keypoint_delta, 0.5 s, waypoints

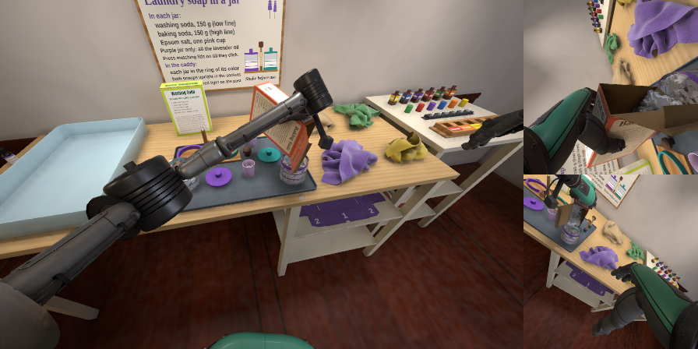R 410 204 233, -1 100 0, -20 0 98, 96, tips 15 -12 123, 21 106 124, 4 106 125, -13 107 122, -28 104 102. L 87 269 525, -49 63 60, -78 -2 -63, 54, tips 15 -5 124, 21 -75 126, 5 -75 125, -12 -75 122, -28 -88 110. Base. Head 3 37. Camera 496, 0 70 71, 100 1 0

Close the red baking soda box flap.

R501500499500500500500499500t500499500i500500500r500500500 L491498510511499510487499491t498469496i499518496m500511496r500504499l500499499 B500500500
